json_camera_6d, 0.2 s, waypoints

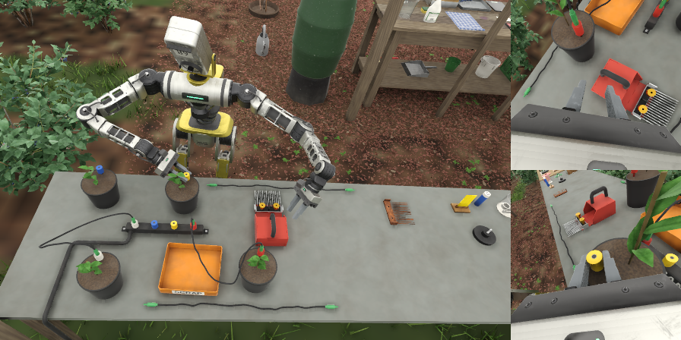R -293 27 1430, 79 56 24, -33 72 -61, 25. L 146 164 1302, -53 79 32, -38 -55 74, 36. Base. Camera 1295, 9 -64 -76
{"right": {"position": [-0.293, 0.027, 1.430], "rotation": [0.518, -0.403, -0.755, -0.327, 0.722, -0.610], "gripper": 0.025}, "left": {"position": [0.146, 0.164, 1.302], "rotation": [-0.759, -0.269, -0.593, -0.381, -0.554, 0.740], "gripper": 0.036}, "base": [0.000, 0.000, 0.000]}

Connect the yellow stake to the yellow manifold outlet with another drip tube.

{"right": {"position": [-0.283, 0.021, 1.431], "rotation": [0.539, -0.463, -0.703, -0.207, 0.737, -0.644], "gripper": 0.000}, "left": {"position": [0.146, 0.164, 1.302], "rotation": [-0.759, -0.270, -0.593, -0.381, -0.554, 0.740], "gripper": 0.036}, "base": [0.000, 0.000, 0.000]}
